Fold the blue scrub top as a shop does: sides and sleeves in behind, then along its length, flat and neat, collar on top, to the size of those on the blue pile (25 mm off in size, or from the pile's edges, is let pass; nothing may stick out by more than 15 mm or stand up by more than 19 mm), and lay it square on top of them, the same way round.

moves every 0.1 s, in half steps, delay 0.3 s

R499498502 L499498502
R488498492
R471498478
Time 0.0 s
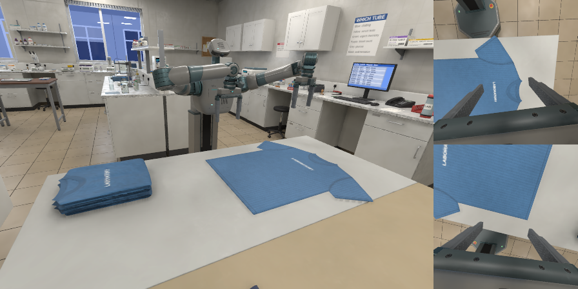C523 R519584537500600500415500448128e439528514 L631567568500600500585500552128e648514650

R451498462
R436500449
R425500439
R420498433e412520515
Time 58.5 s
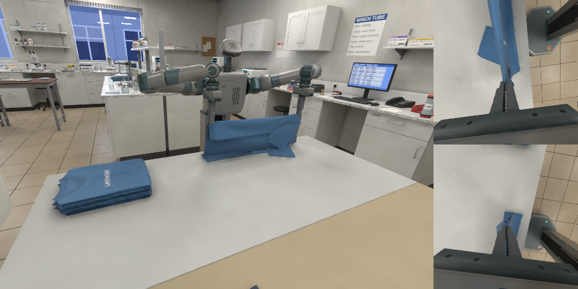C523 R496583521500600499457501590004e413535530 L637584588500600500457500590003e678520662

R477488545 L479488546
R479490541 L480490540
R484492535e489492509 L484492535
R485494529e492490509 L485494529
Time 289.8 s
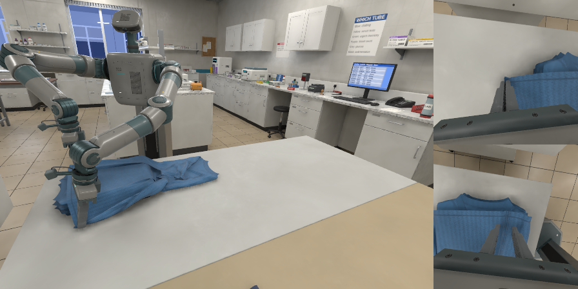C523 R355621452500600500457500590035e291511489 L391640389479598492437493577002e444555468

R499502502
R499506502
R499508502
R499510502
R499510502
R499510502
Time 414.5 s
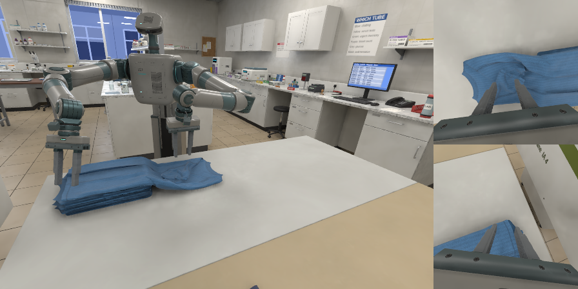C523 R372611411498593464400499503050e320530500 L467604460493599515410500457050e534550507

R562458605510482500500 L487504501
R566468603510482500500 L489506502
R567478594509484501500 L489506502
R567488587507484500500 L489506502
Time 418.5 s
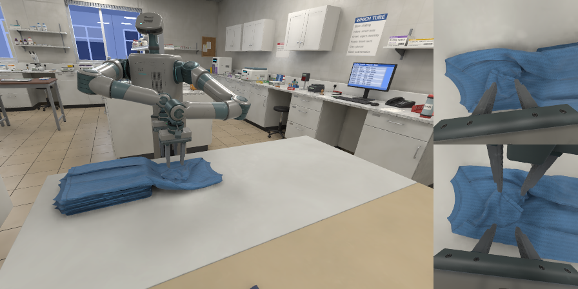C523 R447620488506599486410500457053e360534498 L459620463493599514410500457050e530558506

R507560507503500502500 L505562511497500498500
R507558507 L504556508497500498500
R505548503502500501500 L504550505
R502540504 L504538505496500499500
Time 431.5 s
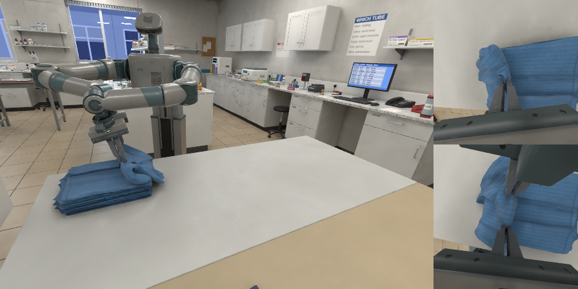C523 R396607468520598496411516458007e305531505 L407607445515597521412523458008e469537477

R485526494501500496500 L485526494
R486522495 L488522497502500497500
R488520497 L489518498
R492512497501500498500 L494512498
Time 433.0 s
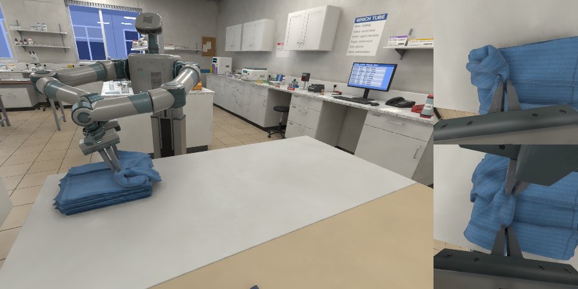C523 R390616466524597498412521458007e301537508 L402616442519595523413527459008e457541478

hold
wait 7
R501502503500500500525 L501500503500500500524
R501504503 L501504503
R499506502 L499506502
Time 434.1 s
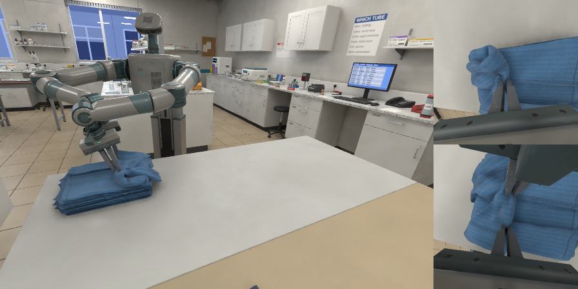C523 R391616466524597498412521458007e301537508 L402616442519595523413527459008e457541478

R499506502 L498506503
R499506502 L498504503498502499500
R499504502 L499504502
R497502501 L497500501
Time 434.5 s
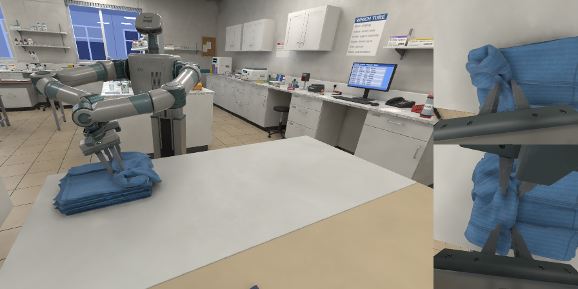C523 R391617466524597498412521458032e301538508 L402617442519595523413527459032e457541478

R497498501 L497498501
R496496499 L497494501
R496492499497500501500 L497492501
R496484499498500503500 L497484501499500502500
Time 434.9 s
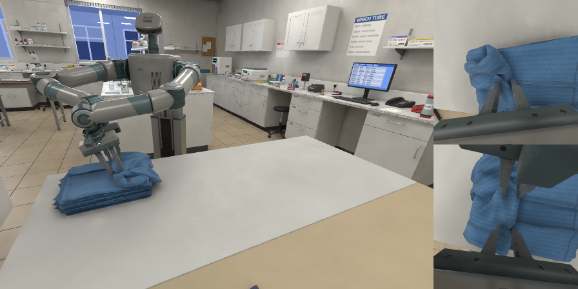C523 R390617465524597498412521458032e301538508 L401617442520595522413528459032e456541478

R496476499497500505500 L496476499498500503500
R498464499497500505500 L497464498498500506500
R498456499496500507500 L498456496497498508500
R499450497496500507500 L499450497497498508500
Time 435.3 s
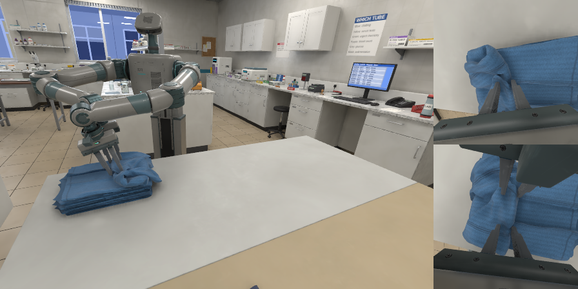C523 R389616465523597497411520458032e300537508 L401616442519596522413527459032e456540478

R501450498496500507500 L500448500497500508500
R503450499494500505500 L503450502499500509500
R504452501494500505500 L506450502500500510500
R506452502494500505500 L509452501502498508500
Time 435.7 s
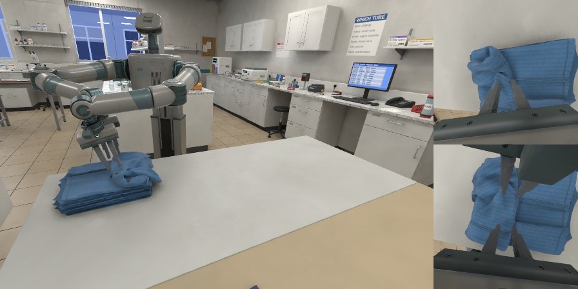C523 R389608464520598495411516458032e301531507 L400609441515597521412523458032e459537477

R509454501494500505500 L509452501502500508500
R511456502494500505500 L511456502502500508500
R511458502492500504500 L511458502500500507500
R512462503493500503500 L512462503500498507500
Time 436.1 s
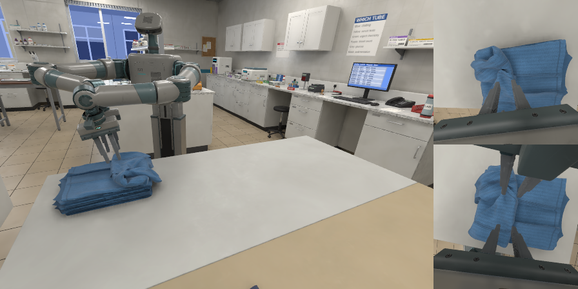C523 R390601464517598492410512457032e302526506 L401601440510597521411518458032e464533477

R511466502495500504500 L511466502
R506476502 L507476504
R503486502499500502500
hold
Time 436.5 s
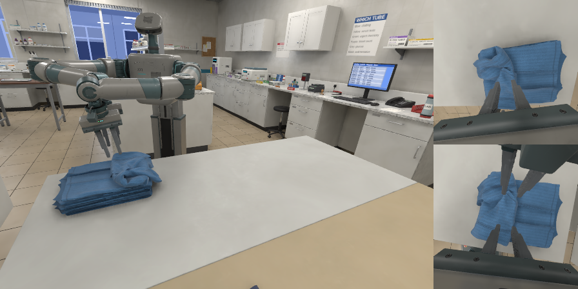C523 R392595464514598488410508457032e304521505 L403595440506598521411515458032e468531476

hold
hold
B498503500
B491513500
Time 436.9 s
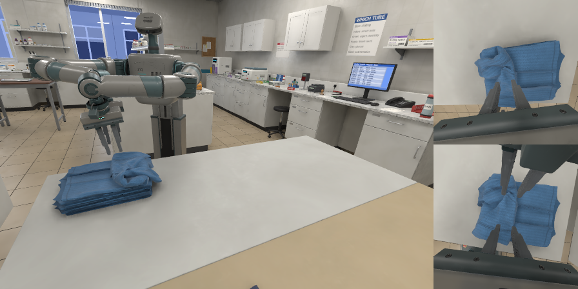C523 R392593464514598488410507457032e305520505 L403593441506598521411514457032e469530476

B482526500
B474537500
B469544500
L507496504501500503500 B467546500
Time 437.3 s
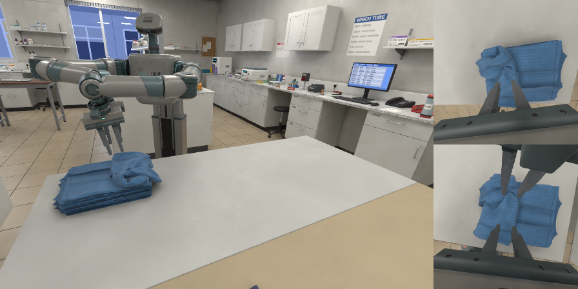C523 R394594465514598488410508457032e307520506 L405594442506597522411515457032e471530477

B470542500
B477532500
B486520500
hold
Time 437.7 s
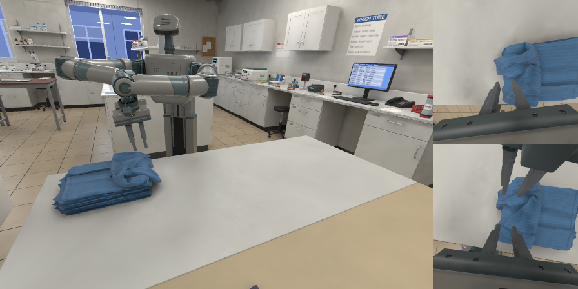C523 R419593477513598487410506457032e331520518 L431593453505598521411514457032e495530489

L493500500
hold
hold
hold
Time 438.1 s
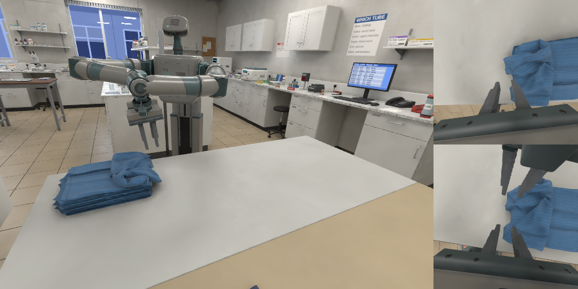C523 R424593479514598487410507457032e336521520 L435593455505597522411514458032e500530491

hold
hold
hold
hold
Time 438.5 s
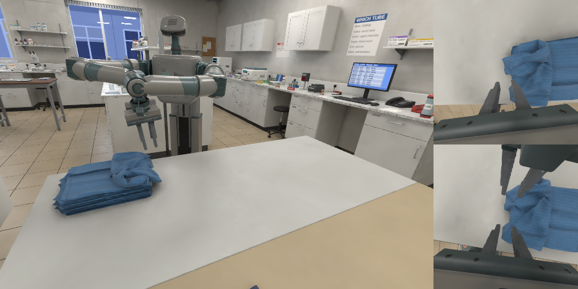C523 R424593479514598487410507457032e336520520 L435593456505597522411514458032e501530491

hold
hold
hold
hold
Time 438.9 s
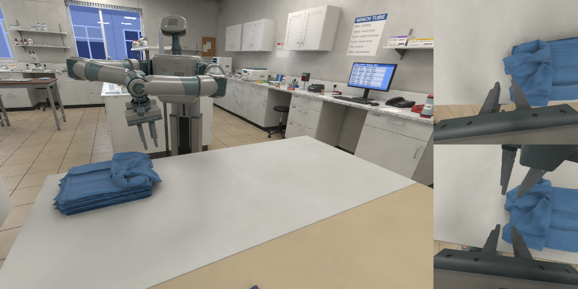C523 R424593479514598488410507457032e336520520 L435593455505597522411514458032e501530491

R503500507499500504513 L503498502497500505513
R506500509496500509500 L509500501494500508500
R510502514495500514500 L516502501491500513500
R515502517495500518500 L521502502489500517500
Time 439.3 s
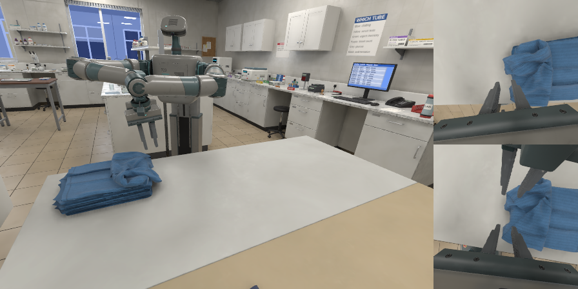C523 R424593479513598487410507457045e337520520 L435593456505598521410514458033e501530491

R514504519494502523500 L523502501487498520500
R515506520493502524500 L522502500484498523500
R514508522492502526500 L524506500483498525500
R513510523491500528500 L524508500482500526500
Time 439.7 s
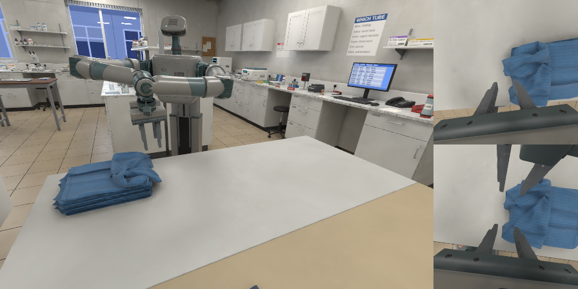C523 R426594481504599485410497457045e343518518 L438594455497599516410504457045e511532493

R514512526490500529500 L524510500481500528500
R513512528490502532500 L527510499481500528500
R513514528490502532500 L527514499480498530500
R513514528489502534500 L526514498479498531500
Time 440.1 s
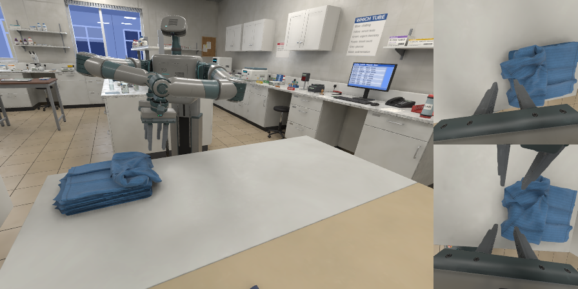C523 R428596485489597480411482458045e354514515 L442595455482598506411486457045e526536496

R511518527489502534500 L526516498479498531500
R511518527490502532500 L523516499479500531500
R508520527490502532500 L523518499480498530500
R506522526491502530500 L523520499481498528500
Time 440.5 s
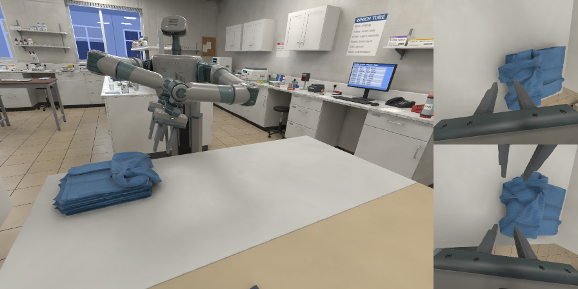C523 R431599489471592475416463461045e369513513 L447598454466594494415466459045e541542503

R505524528491504530500 L520522499482496526500
R505526525493504529500 L520524499482496526500
R504526527492504526500 L518528498483496525500
R503526524492504526500 L518528498483496525500
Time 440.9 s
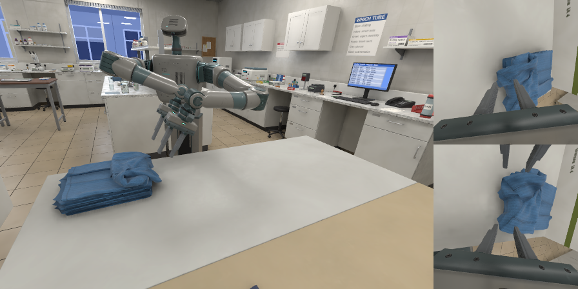C523 R432602493455584471423447464045e383514513 L450602453451586484423449463045e554548512

R501526523493502524500 L516528498483496522500
R501526523491502523500 L513528499484496520500
R500526522494502520500 L513526499487498520500
R499524519495502518500 L510524500488498518500
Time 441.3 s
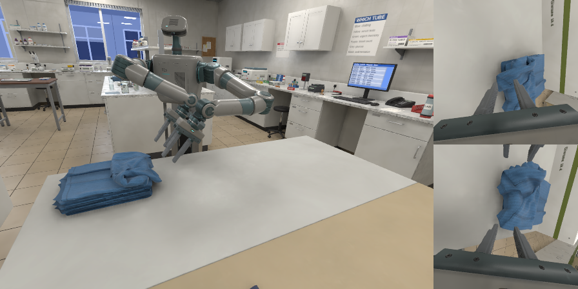C523 R433607496442575469432434468045e396518514 L454607453440576475431435467045e562554520

R499520516494502515500 L507520500490498515500
R498516513495502514500 L506518502489498512500
hold
L502504501
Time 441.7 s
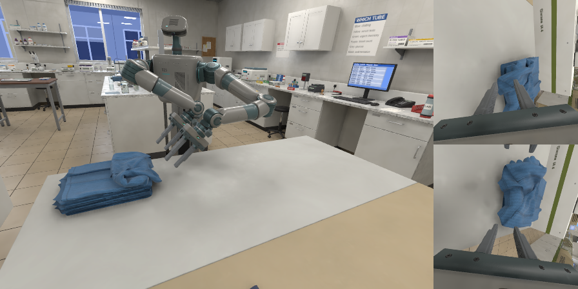C523 R433611499434567468439426471045e404523515 L456611452433568469439426471045e567559526

L499500502
hold
hold
hold
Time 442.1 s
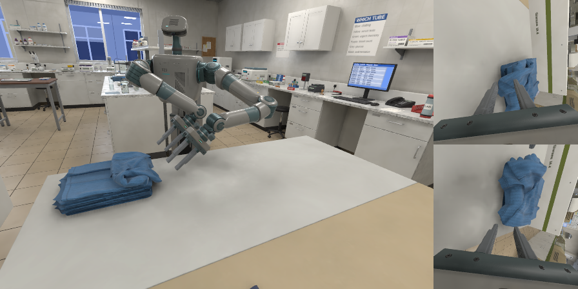C523 R433613500431564467442423472045e407525516 L456613452431564467442424473045e568560528

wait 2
R496500502 L495496504
R495500504
hold
L496498502
hold
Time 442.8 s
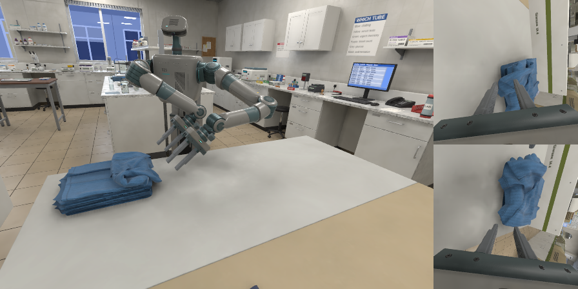C523 R433613500431564467442424472045e407525516 L456613452431564467442423473045e568560528

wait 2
R494502501499500502540 L496500502501500503540
R491504499499500502540 L493502503499500504540
R487508498499500502540 L489504502497500508540
R483510496498500503527 L486506503494500508540
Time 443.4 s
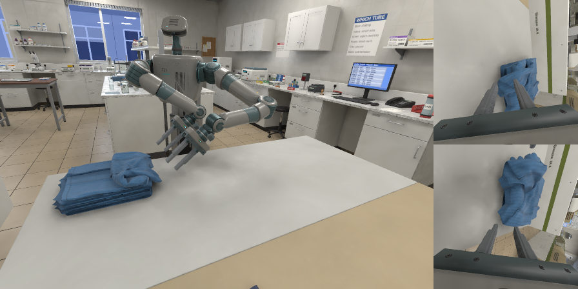C523 R433613500431564467442424472047e407525516 L456613452431564467442423473045e568561528

R479514495 L483508503493500510537
R477516494498500503500 L482510502495500511500
R476516493498500503500 L478512500495498511500
R471518493 L477514499495498511500
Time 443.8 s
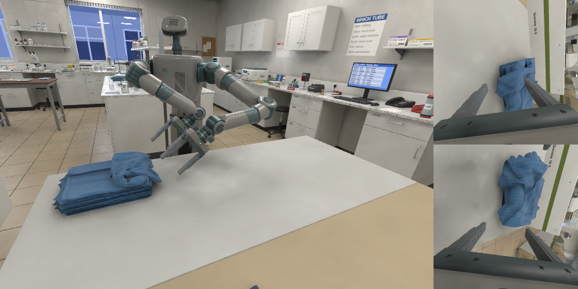C523 R431614499430563467443423473112e407526516 L455614452429562466444421473119e568562528

R470520491 L475516498495500511500
R468522490499500502500 L473518496495500511500
R466522489 L470522494496500509500
R463520490499500502500 L470524491494500508500
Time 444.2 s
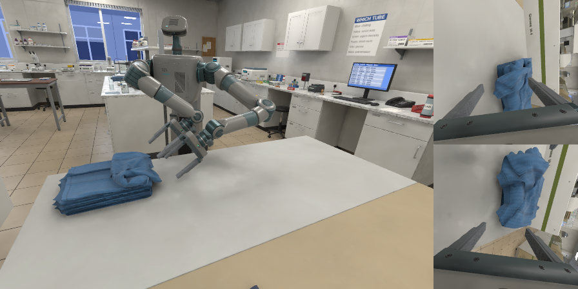C523 R427618498429561466445421474112e404528516 L451616452425555464450417476126e566567530

R462516489499500502500 L468520490494500508500e473524489
R462512489 L468518490496500507500
R463506487 L466510489497500505500
R463502487 L465504488
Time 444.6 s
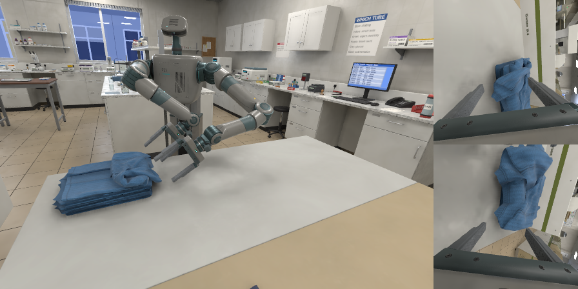C523 R422621496428561466445420474112e401530515 L447620450422550463455413478126e563571529

R463498487 L462500489499500502500
R465498488 L463496487
R467496488 L465496488
R469496489 L467498488
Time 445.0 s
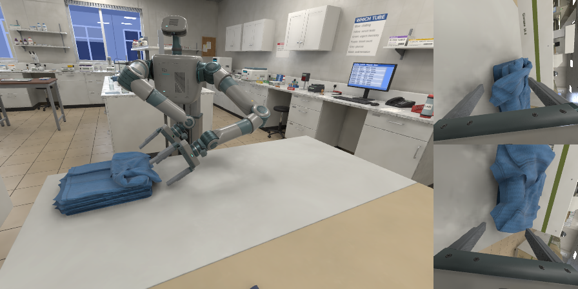C523 R416623493428560466446420474112e397529514 L441622448420547462457412480126e558574527

R473496489 L468498490
R477496491 L474498492
L482496495
R493498500
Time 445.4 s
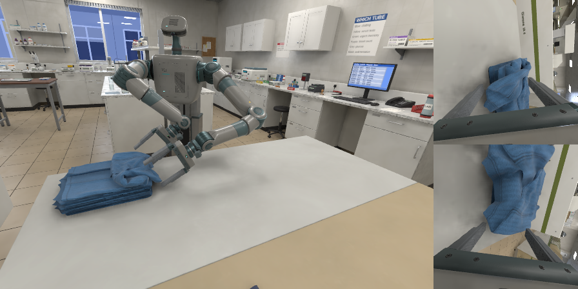C523 R411622491428560466446420474112e393528513 L436622446420547462458412480126e554575524

hold
hold
hold
hold
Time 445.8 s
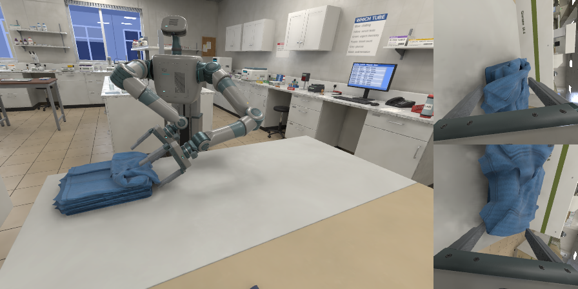C523 R408622490428560466446420474112e391528513 L433622444420547462458412480126e552576523

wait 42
R496496502 L495494504
R494492501 L492492504
R493488500 L491486503
R493486500 L491484503
R494486501 L495480504
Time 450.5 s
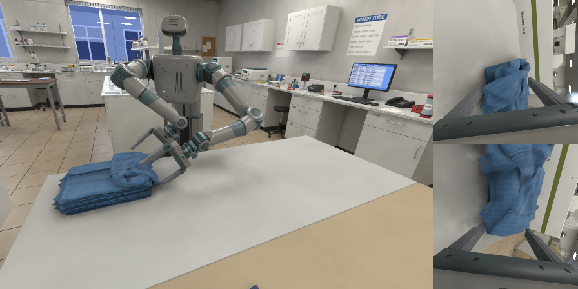C523 R408622490428560466446420474112e391527513 L433622444420547462458412480126e552576523

R494484501 L501478506
R497482501 L509476508
R499480502 L513474509
R501478503 L513474509
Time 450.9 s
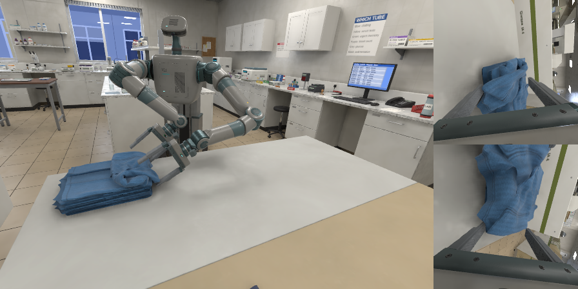C523 R407620490428560466446420474112e390526513 L432619444420547462458412480126e552575522

R502478504 L512472508
R502478504 L510472507
R502478504 L510470507
R504478505 L508470506
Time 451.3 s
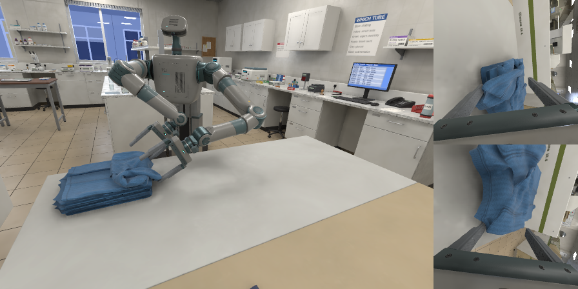C523 R408617490428560466446420474112e390523513 L435615445420547462458412480126e555573523

R504480505 L509470504
R504480505 L508470503
R504482505 L506472502
R504482505 L506474502
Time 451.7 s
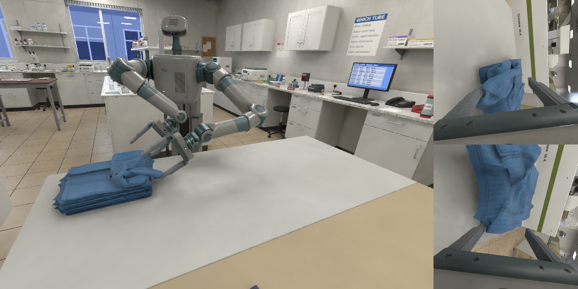C523 R408614490428560466446420474112e390521513 L436611446420547462458412480126e557571523

R501484506 L504478501
R501486506 L504480501e503486495
R499488504 L502484501
R501492503
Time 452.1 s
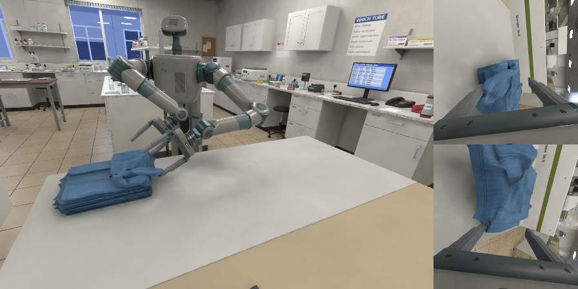C523 R409611490428560466446420474112e390519513 L438607445420547462458412480126e558569524

L499492502
hold
hold
hold
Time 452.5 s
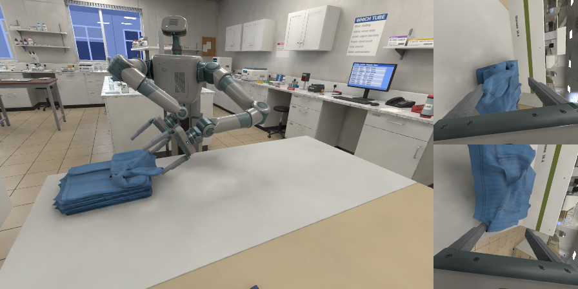C523 R409610491428560466446420474112e390518513 L438605445420547462458412480126e559567523

R499500502 L498502503
R501504503 L498506503
R502508504 L498512506
R501510506 L498514506
R501512506 L497516505
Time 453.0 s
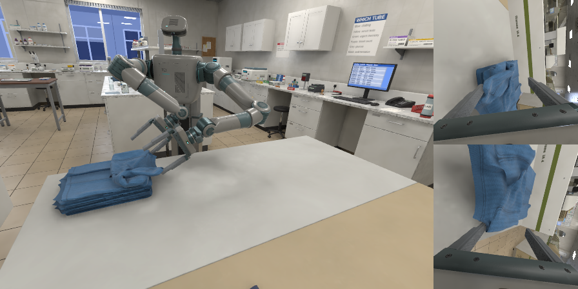C523 R410610491428560466446420474112e390518513 L438605445420547462458412480126e559567523

R501514506 L498516503
R502516504 L498520503
R502516504 L498522503498498499500
R501516503 L497524505
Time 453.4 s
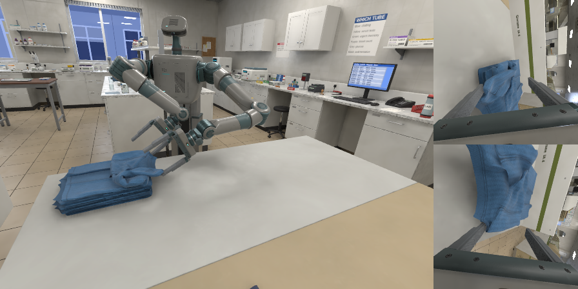C523 R410612491428560466446420474112e391520513 L438609446420547462458412480126e558569524

R501518503 L496524507
R499520502 L496526507
R499522502 L496528507
R496524502 L495532504
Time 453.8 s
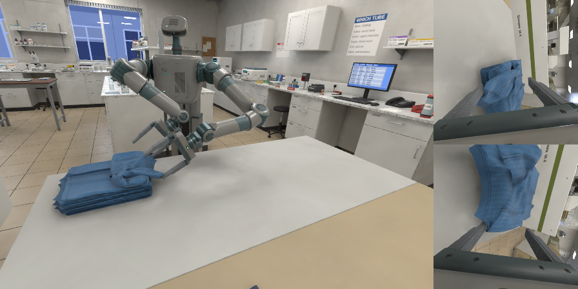C523 R411615491428560466446420474112e392522513 L438613446421547461458412480126e558571524

R494526501 L492534502
R493522500 L487530501
R491518499 L484524502
R485510497 L479514498
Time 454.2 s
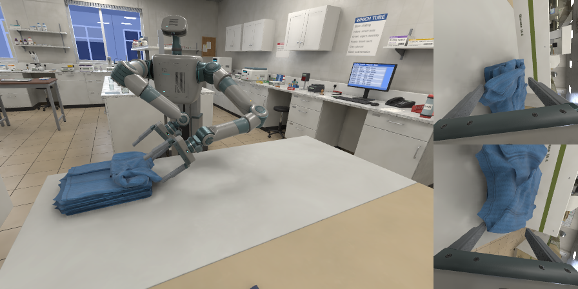C523 R410619491428560466446420474112e393525513 L438618446421547461458412480126e557573525

R480504494 L475508495
R477498491 L468502490
R477496491 L465498488e469504479
R483492493 L471494490e475500480
